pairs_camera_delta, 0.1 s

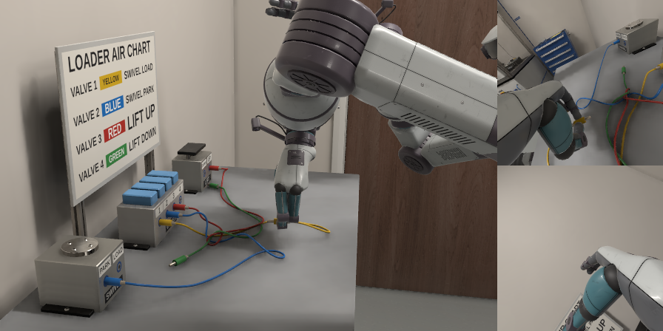R 101 -363 1306, -83 4 -56, -51 -47 72, 119, tips 21 -14 152, 30 130 154, 6 130 155. L 71 125 1137, -9 95 28, 3 -28 96, 0, tips 24 -44 133, 27 -70 135, 9 -54 83. Camera 488, 0 -96 -30

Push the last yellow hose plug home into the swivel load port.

R: position x=+0 y=+0 z=+0 | L: position x=+0 y=-11 z=-3 rotation rx=+0.0 ry=+0.0 rz=-0.1 thumb thumb_x=+1 thumb_y=-6 thumb_z=-2 index index_x=+1 index_y=+6 index_z=-3 middle middle_x=+0 middle_y=+0 middle_z=-3
